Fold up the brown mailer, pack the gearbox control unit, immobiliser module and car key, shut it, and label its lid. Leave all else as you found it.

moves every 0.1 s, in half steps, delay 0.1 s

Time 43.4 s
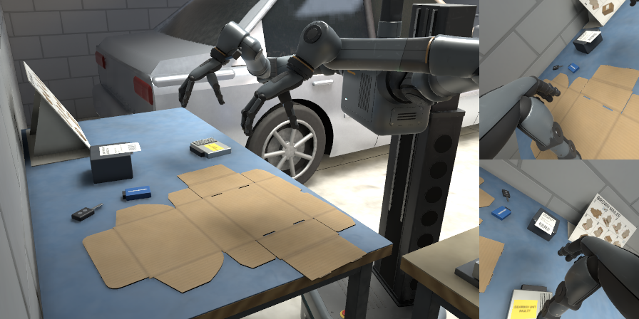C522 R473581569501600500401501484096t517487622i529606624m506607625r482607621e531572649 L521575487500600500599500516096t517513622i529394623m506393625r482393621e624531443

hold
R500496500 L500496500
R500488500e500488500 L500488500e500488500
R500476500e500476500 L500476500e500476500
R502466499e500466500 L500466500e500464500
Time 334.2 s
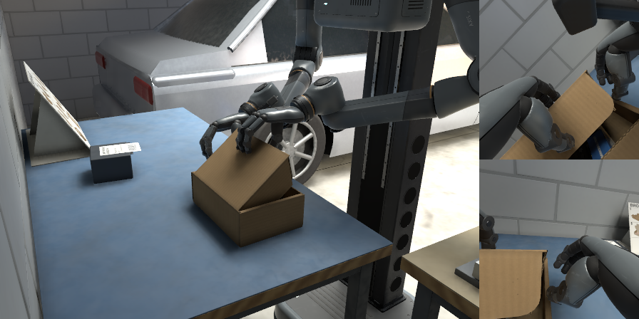C522 R490601502484581444403475491036t517520624i526573625m506573624r485573621e561553608 L511588479457586475584549524054t516491624i527419624m506422624r485426621e630542456

L507528502489500518500t500496500i500500501m500497500r499493500
Rt496481499 L507530502489500520500
Rt496484499 L507530502489500520500t500495500m500498500
Rt496486499 L505528503489500518500
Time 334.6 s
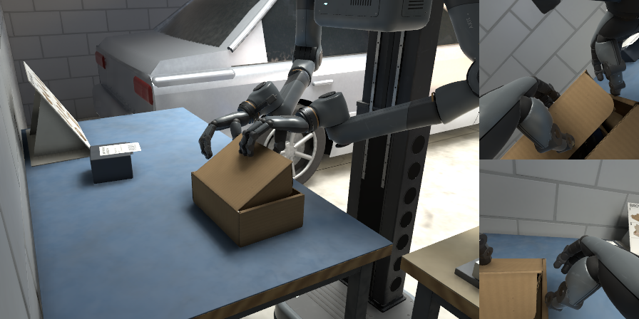C522 R489601502484582444403476491043t516514624i526573625m506573624r485573621e561553609 L512592480447579468577560521055t516490624i527419625m506420624r485421621e632543459

Rt496488499 L504522501501502502500t501495500
R502510499t497489499 L504514501513502481500t501495500i500500499
R490480514t497490500e491496517 L504506501518500471500t501495499i500501499
R474450533503500503500t497492500e482490537 L504504501518500469500
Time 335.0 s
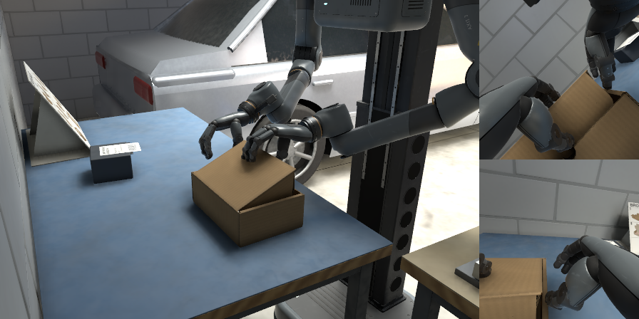C522 R489601502485582444403476491042t516515623i526573625m506573624r485573621e561553609 L514596480446578469577561520054t517489624i527417625m506419624r484419621e632543460

R449452545504500513500t501505500e476488539 L503504503517500468500t500496500i500504500
R430482551507500523500t503513500 L503504503519500467500
R417506550510498526500t503512500 L503506503520500469500t500500501i500504500
R417518550510498526500t502508500 L502510501518500469500t500503500i500504500
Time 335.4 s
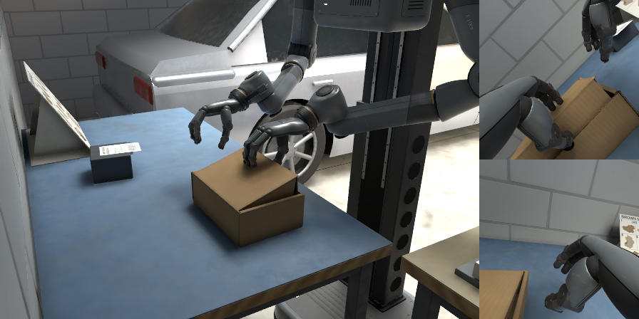C522 R479594511478582447406468490044t515512624i526573625m506573624r485573621e556551616 L516597481467592481589538527050t517484623i527418624m506419624r484419621e632543459

R418520548508498527500t501504500e479496506 L503514503517500472500e473494479
R417520550508498527500e470494505 L503514503514500477500
R417520550508498527500e455490510 L502514501509500483500
R419522550508498525500e434482518 L500512500509500487500
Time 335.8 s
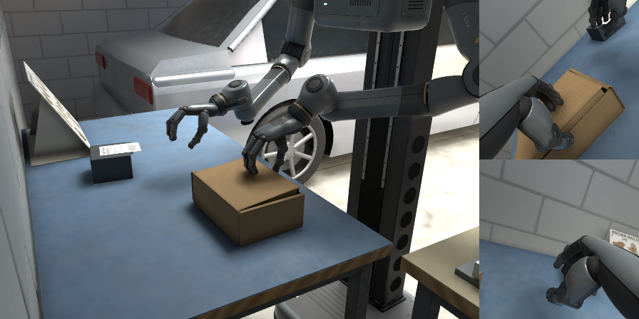C522 R461597523462580453414451486037t517520624i526573625m506573624r485573621e551550618 L517600482486599492594516530051t517487623i527419624m506419624r484419621e627542456

R418522548510498524500e415474524 L500512500506500492500
R418522548508498525500e409466517 L498508501i500501501
R418522548508498525500 L500506500
R424520546508498525500
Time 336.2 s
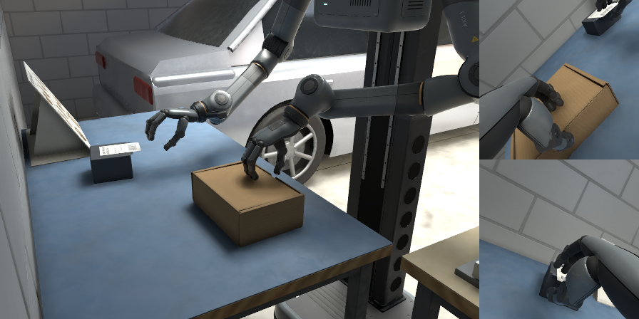C522 R442602535448575458425437481036t517520624i526573625m506573624r485573621e534545623 L517602482492600496595509531051t517487623i526421625m506419624r484419621e625542455

R451512530505498515500 Li500499500
R482504510
Li500498500
R502500499
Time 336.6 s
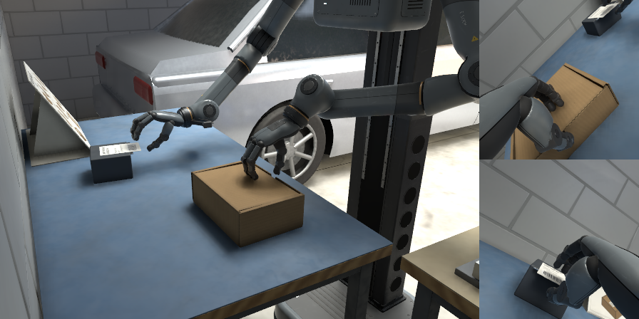C522 R430604542440569461433429477036t517520624i526573625m506573624r485573621e523540622 L517602482492600496595509531051t517487623i526421625m506419624r484419621e625542455

Li500498500
Li500498500
hold
R500502500 L498504499
R501504502500502500500 L498506499i500497500
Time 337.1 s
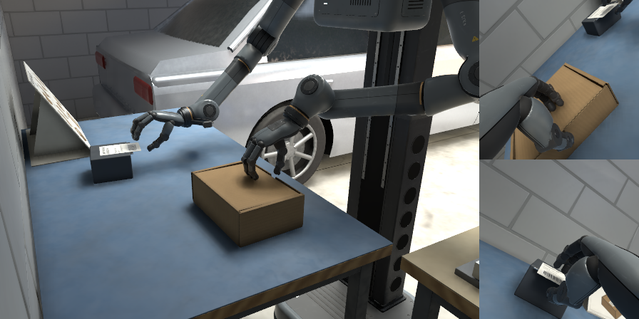C522 R431604542440570461433429477036t517520624i526573625m506573624r485573621e523540622 L517602482492600496595509531051t517487623i527421625m506419624r484419621e625542455

hold
L499506498i500496500
hold
R499500498 Li500495500
R494502495
R483508491
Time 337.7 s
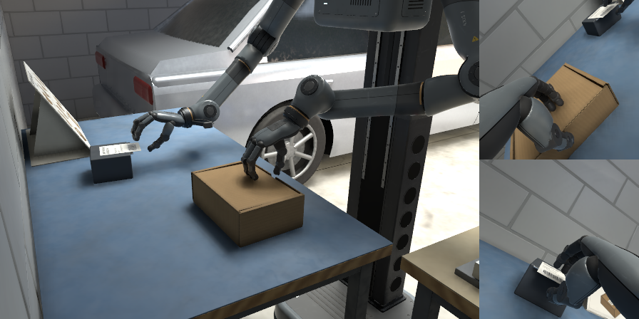C522 R431605543439570461433429478036t517520624i526573625m506573624r485573621e524540622 L517602482492600496595509531051t517487623i527420624m506419624r484419621e625542455

R471510486
R471506486
R476502491
Li500499500m500499501
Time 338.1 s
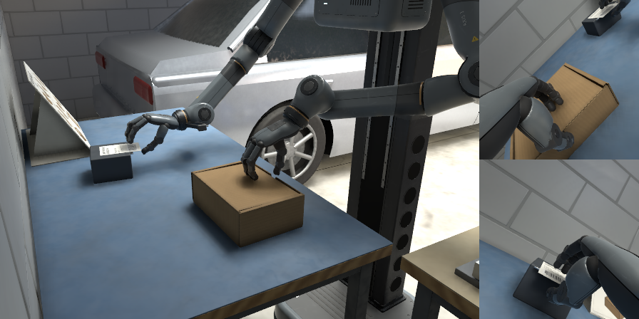C522 R426606540439569461433429478036t517520624i526573625m506573624r485573621e520540617 L517602482492600496595509530052t517487623i527418624m506419624r484419621e625542455

hold
R500500500
Li500500501
Rt500504500i500495500m500496500r500496500 L500498494501506498500i500502500
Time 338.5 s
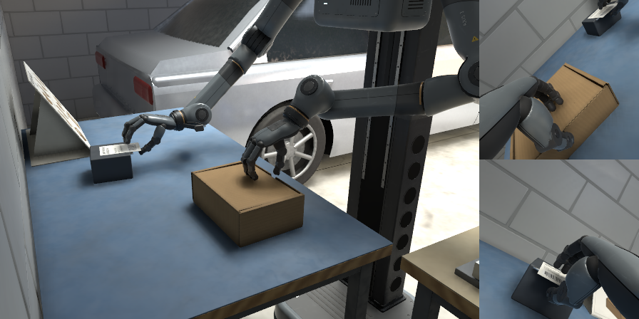C522 R424606540439569461433429478036t517520624i526573625m506573624r485573621e519540616 L517602482492600495595509531053t517487623i527417624m506419624r484419621e625542455

Rt500505500r500495500 L501478483500518494500
Rt500505500i499494500m500495500 L501466470500532492500
R500500500t500504500i499494500m500496500r500495500 L500474460501540489500
Rt500504500i499494500m500496500r500495500 L501488454501542489500
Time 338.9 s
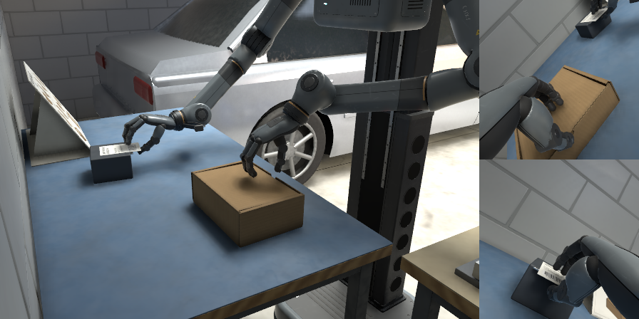C522 R424606540439570461433429478028t517524624i525568625m506569624r485569621e519540616 L517598479495600496598506518052t517487623i527419624m506419625r484419621e624537448

Rt500504500i499494500m500495500r500495500 L500492452501542489500
Rt500504500i499494500m500495500r500495500 L499492450501542489500
Rt500505500i499494500m500495500r500495500 L497494451501542489500
Rt500505500i499494500m500495500r500495500 L496494451501542489500
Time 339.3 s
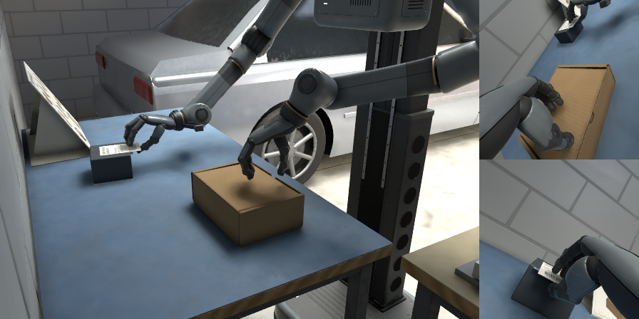C522 R424606540439570461433429478017t517529624i525560625m506563624r486563621e519540616 L517596469502600496599497486052t517487623i527419624m506419625r484419621e620522434

Rt500505500i499493500m500495500r500495500 L496494451501542489500
Rt500505500m500495500r500495500 L495494449500542487500
Rt500503500i500498499m500499500r500495500 L496494451498542488500
Rt500504498i500496498r500497500 L494494460500536492500
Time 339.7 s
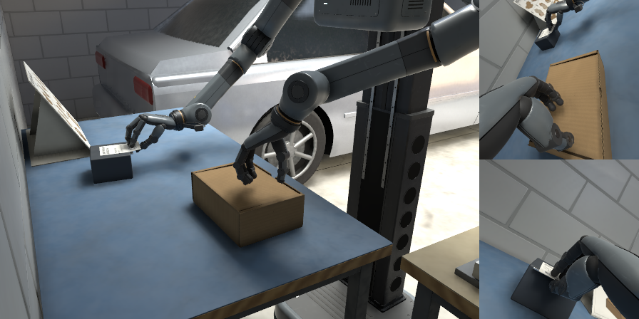C522 R424606540439569461433429478006t517534624i524554626m506558625r487557621e519540616 L516595458509599494589489456052t517487623i527419624m506419625r484419621e610506426

Rt501508497i500494497m500499498r500498499 L496496480503520495500e471474494
Rt501510496i499493497m500498498r500497499 L499498496501506498500e489488497
Rm500498499
Rt501506498i499493497r500497499
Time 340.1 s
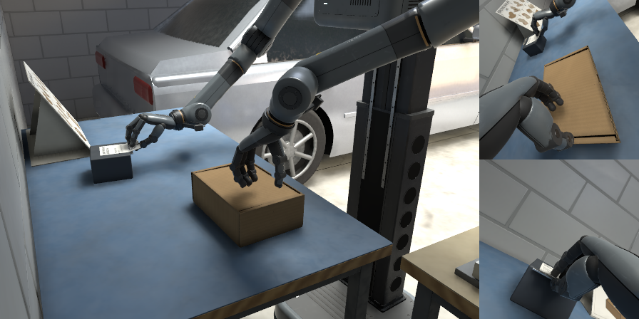C522 R424605540439569461433429478001t517537622i524553625m506557623r487556621e519540616 L515594452512599492580486441052t517487623i527419624m506419625r484419621e603499424

Rr500496499
hold
hold
hold
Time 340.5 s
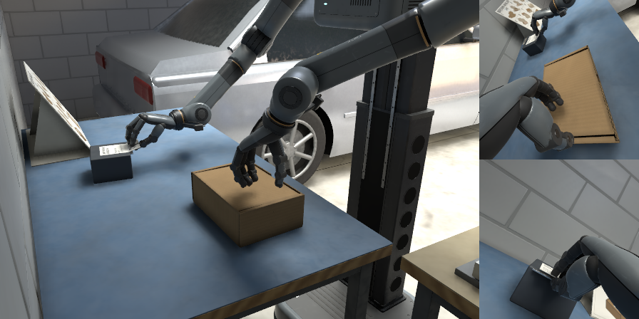C522 R424605540439569461433429478000t517538622i524553624m506556623r487556621e519540616 L515594452512599492580486442052t517487623i527419624m506419625r484419621e604499424

hold
L501502502
hold
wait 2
R508488498
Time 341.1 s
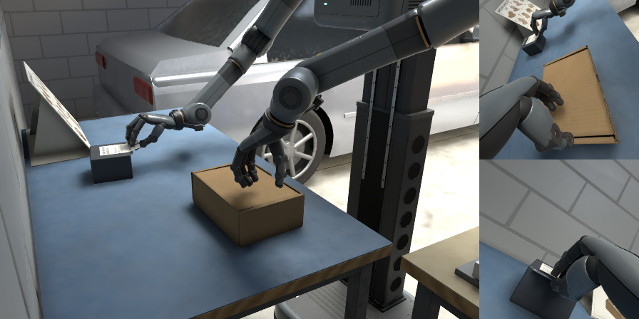C522 R424605540439569461433429478000t517538622i524553624m506556623r487556621e519540616 L516594452512599492580486442052t517487623i527419624m506419625r484419621e604500424

R511470496t500505499i499493498r500496498
R516456497r500496498
R513444500i500496499r500499500
R510430499t501505499i500496499m500499500r500501501
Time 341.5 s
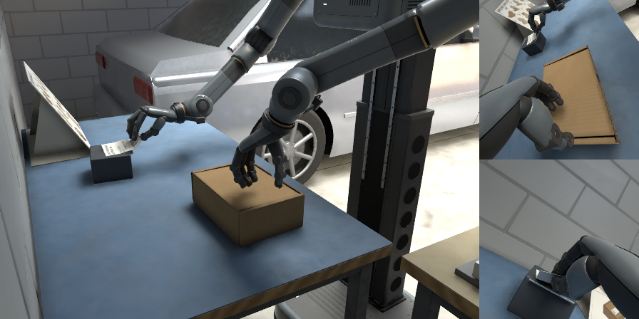C522 R426599539440570461433429478000t517539622i524550624m506556623r487551620e522540620 L515594452512599492580486442052t517487623i527419624m506419625r484419621e604500424

R513422496m500498500
R530428482501498502500i500495498m500498499r500499500e553518511
R550444466t501506498m500497499r500499500e563530493
R566466450500496500500i500495498e559532482
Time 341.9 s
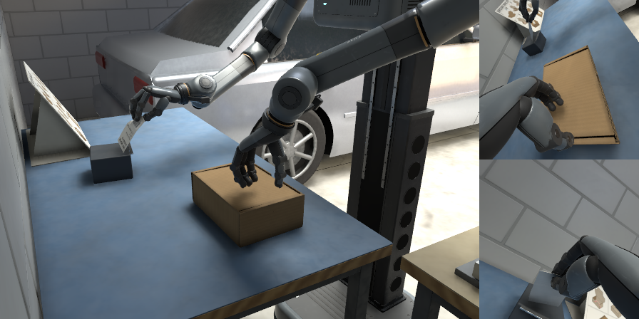C522 R431584536440570461433429477000t517539623i524550624m506555624r487552621e531542625 L515594452512599492580486442052t517487623i527419624m506419625r484419621e604500424

R576486439500494500500
R578494434501494502500r500499500
R576498435501496502500
R576498435498496501500 L498500501
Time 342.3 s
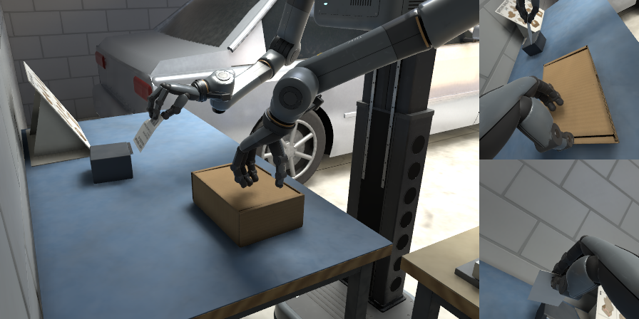C522 R448580522442570458434429474000t517539623i524550624m506555624r487551621e542548620 L516594452512599492580486442052t517487623i527419624m506419625r484419621e604500424

R578498434498494501500
R578498434500494500500
R578498434500494500500
R578498434500494500500
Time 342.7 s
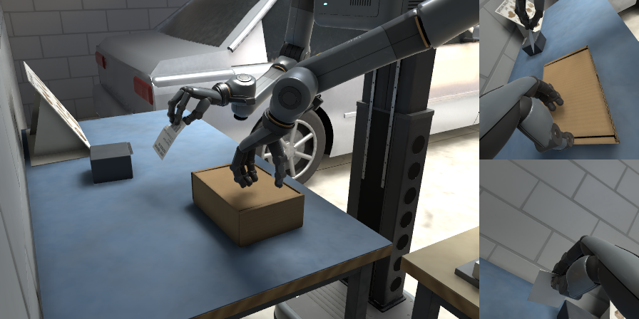C522 R465580507443570456435429471000t517539623i524550624m506555624r487551621e550552613 L515594452512599492580486442052t517487623i527419624m506419625r484419621e604500424

R577498437500494500500
R576498435499494498500
R578498434499494498500e506506471
R580498434500494500500e480504475
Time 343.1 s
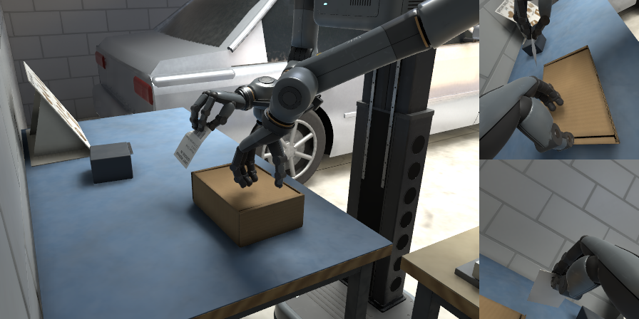C522 R482580492446570453436429469000t517539623i524550624m506555624r487551621e557554605 L515594452512599492580486442052t517487623i527419624m506419625r484419621e604500424

R578498434500494500500e473502473
R578498434499492498500e469502466
R573498438m500497498r500499500e474502462
R545500463500496500500e490502474
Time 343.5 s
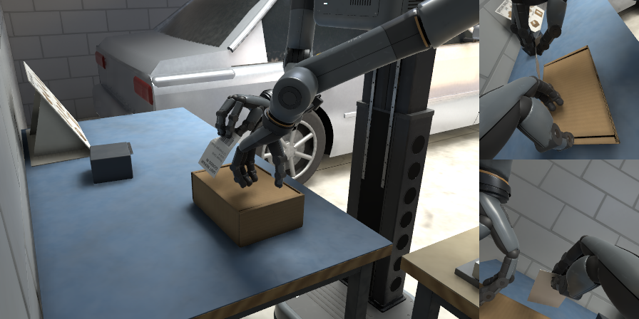C522 R498579477448570451438429466000t517539623i524550624m506555624r487551621e551555599 L515594452512599492580486442052t517487623i527419624m506419625r484419621e603500424

Re500500492
R501500502
R499500502
hold
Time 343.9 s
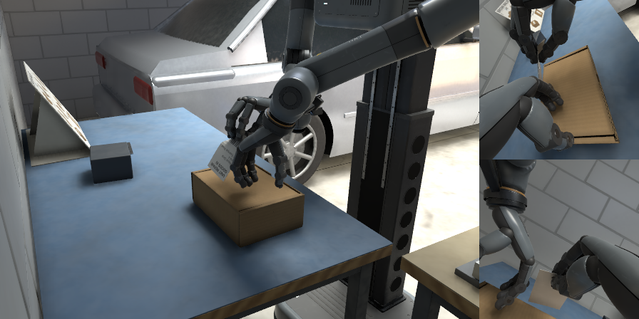C522 R502579474448570450439429465000t517539623i524551624m506554623r487550621e550555595 L515594452512599492580486442052t517487623i527419624m506419625r484419621e603500424

hold
R498510499490500495500
R496518499482502489500
R494522500479502487500
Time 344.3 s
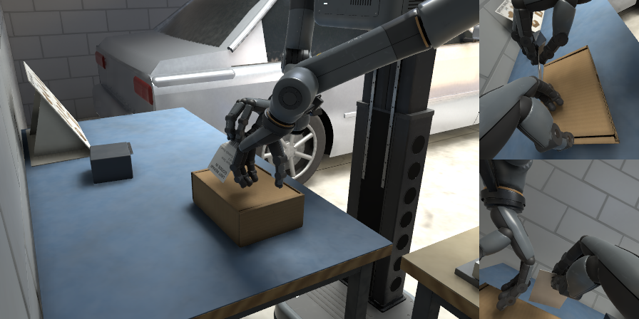C522 R502581474450569447437429469000t517539623i524551624m506554623r487550621e549555595 L515594452512599492580486442052t517487623i527419624m506419625r484419621e603500424

R495520497482502489500
R498522499489500493500
R502522499495500497500
R512524505
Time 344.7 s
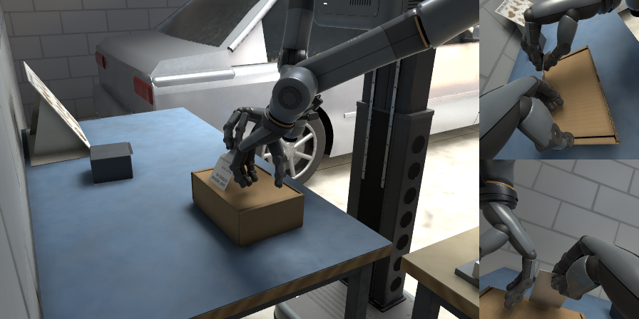C522 R501585474454566440432431477000t517539623i524551624m506554623r487550621e547555595 L515594452512599492580486442052t517487623i527419624m506419625r484419621e603500424

R520526511
R524532516
R523534514
R521536513
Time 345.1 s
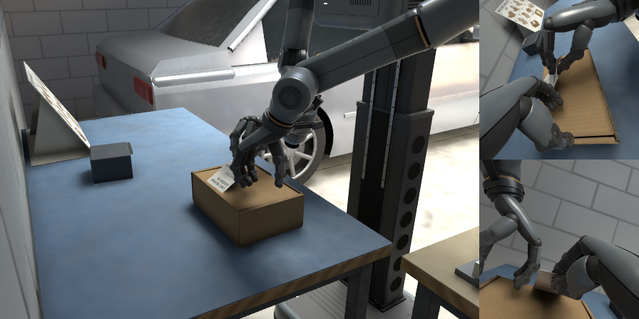C522 R505591476453565440432430478000t517539623i524551624m506554623r487550621e547555596 L515594452512599492580486442052t517487623i527419624m506419625r484419621e603500424

R516538510 L497500505
R512540507 L482504531
R512536505 L466506559
R505522503 L458510569
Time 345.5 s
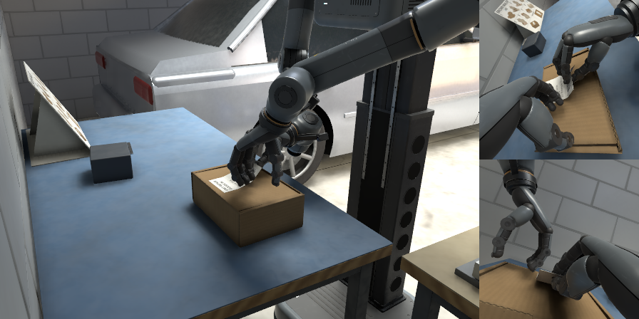C522 R509600478453565440432430478000t516539622i524551624m506554623r487550621e547555595 L513595457512599493580486441052t517487623i527419624m506419625r484419621e602501425

Rt502505499r500497499 L461512564
R500506500 L477520541
L490526516
Ri500496499 L499528502
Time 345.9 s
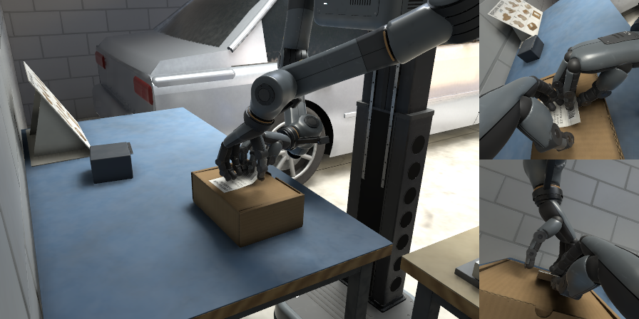C522 R509601478453565440432430478000t517538623i524550624m506554623r487552622e547555594 L507598468512599492580486442052t517487623i527419624m506419625r484419621e594507429

Ri500497499r500495497 L501528498
Rt501508498r500494497 L503526497m500499500
Li500495501m500497501
Rm500499500 Lm500496501
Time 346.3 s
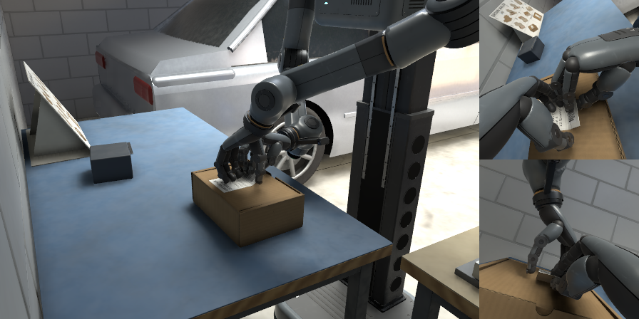C522 R509601478453565440432430477000t517537623i524549624m506553622r487554622e546555594 L506600469510599493580488441048t517487623i526423624m506422623r484419621e594510430

Li501493502m500495502
Rt501506498i500498500r500495498 Li501492502m500494502
Rt501502500i500499500r500498499 Li501491502m500494502
Rt500499500i500501500m500501500r500501500 Li501490501m500493501
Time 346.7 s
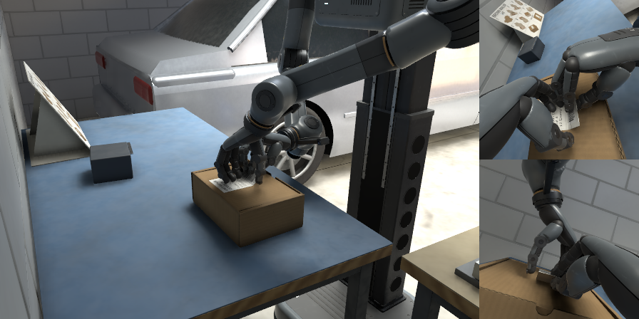C522 R509602478453565440432430477000t516537624i524550625m506553623r487554622e546555594 L506600469509599494580489441048t517487623i526423625m506421624r484419621e594510430

Rt500499500i500502500m500502500r500501500 Lm500493501
Rt500499499i501507501m500503500r500502500 Li501489500
Rt501499499i500504500m500503500r500502500 Li501489500
Rt501495499i501510500m500506500r499506499 Li501488500m500494502
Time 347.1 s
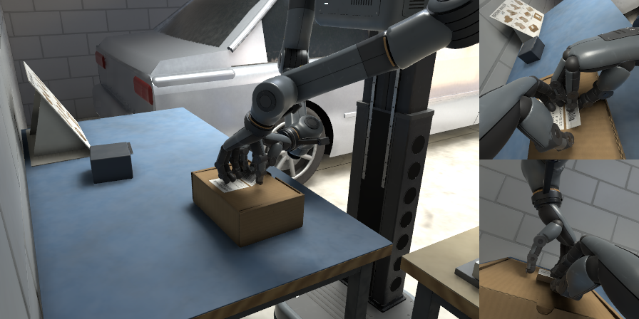C522 R509602478453565440432430477001t516534624i524549624m506556623r487556622e546555594 L506600469509599494580489441050t517487623i526422625m506420624r484419621e594510430

Rt501489499i502517500m500511501r499511499 Lm500494502
Rt501488500r499508499 Li501488500
Rt501489501i501511500m500506502r499506500 Li501487500m500493502
Rt501489501m500506502r500502500
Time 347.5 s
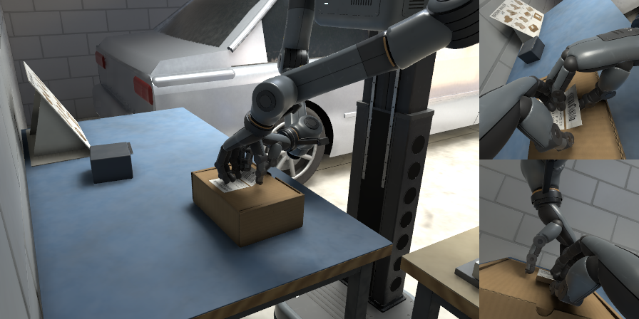C522 R509602478453565440432430478017t516530622i525564624m506563623r486566621e546555594 L506600469509599494580489441051t517487623i527421624m506420624r484419621e594510430

Rt502488501m500506502
Rm500506502 Li501488500
R502500499t501488502 Lm500493502
R502498499t501488502m500505502 Lm500492503
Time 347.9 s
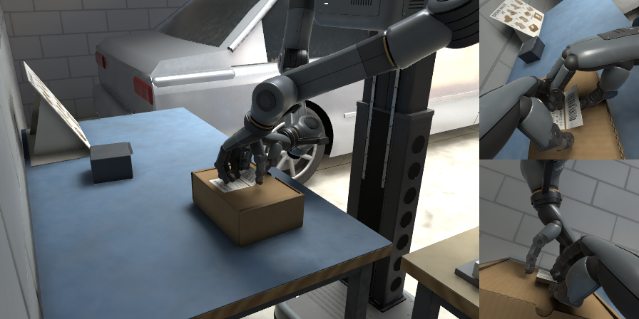C522 R509601478453565440432430478022t517528622i525567625m506566624r486567621e546555594 L506600469509599494580489441052t517487623i527418624m506420624r484419621e594510430

R502496499t501488502m500505501 Li501490501
R502498499t501488502
R502498499 Li501493500
R502496499 Li501493500m500491502
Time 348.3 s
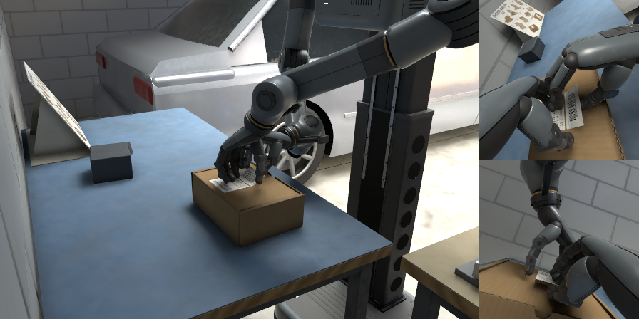C522 R509600478453565440432430478026t517525623i525567625m506567625r486567621e547555595 L506600469509599494580489441053t517487623i527416625m506420625r484419621e594509430

R502496501
R504496501 Li501494500
R507498504t501493501 Li500495500m500490502
R506502506t500497501m500499500
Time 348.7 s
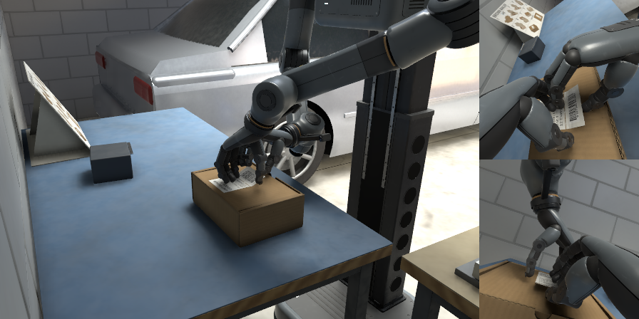C522 R511599479453565440432430478033t518519624i525567625m506570625r486567621e547555595 L506600469509599493580489441053t517487623i527416625m506420625r484419621e594510430

R508504506t499500500m500497499 Li500497500
R510502505t499501500 Li500498500
R505502503t498501500 Lm500490501
Rt499503500m500499500 Li500499500
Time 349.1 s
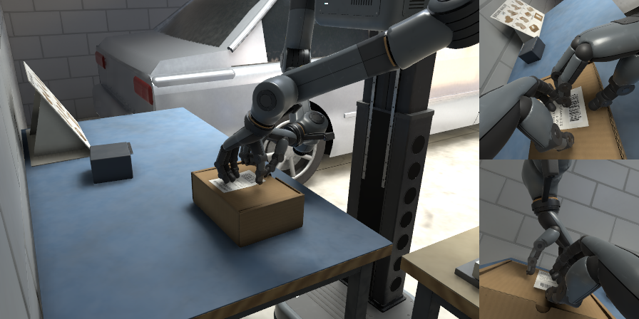C522 R513599480453565440432430477031t518520624i525567625m506568625r486567621e549555597 L506600469509599493580489441053t517487623i527416625m506420625r484419621e594510430

Rt499505499
Rt500506499 Li500501500
L506522498
Li500501500
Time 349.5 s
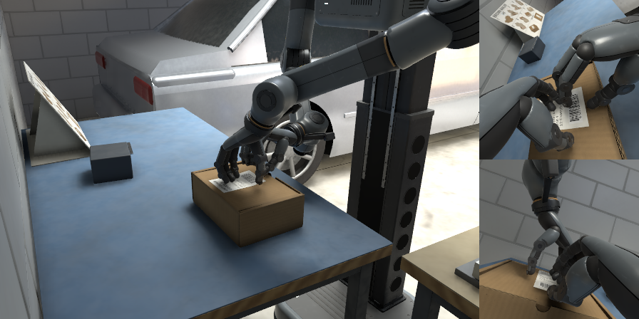C522 R513599480453565440432430477026t517525624i525567625m506567625r486567621e549555597 L506600469509599493580489441053t517487623i527416625m506419624r484419621e594510430

R495502497 Li500502500
hold
Li500503501
R496502499 Lm500490502
Li500504500
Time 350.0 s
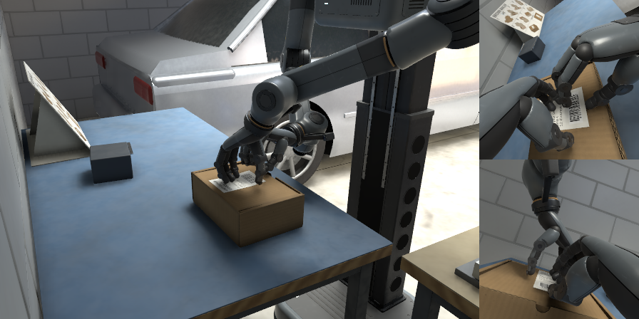C522 R513599480453565440432430478024t517526624i525567625m506567625r486567621e549555597 L506600469509599493580489441053t517487623i527416624m506419624r484419621e594510430

Li500504500
R493492519504496499500t500494500i501506500m500506500r499506500 L507518496
R486474557511492496500t500489500i501512500m500512500r499511500 L507512496m500491502
R481462587515490495500t500487500i501513500m500513500r499511500 L518510503i500504500m500492502
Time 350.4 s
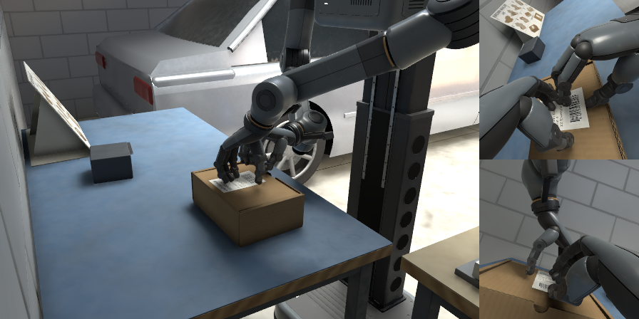C522 R512599482454566441432431476027t517525624i525568625m506568625r485569621e548554600 L506600469509599493580489441053t517487623i527418625m506418624r484419621e594510430

R481454596516488497500r499508500 L534510517i500501500
R481454596516486497500 L548512527i500499500m500496502
R482454593516486497500i500501500 L555514529i500498500m500498502
R484456591516488497500 L536514516m500501501
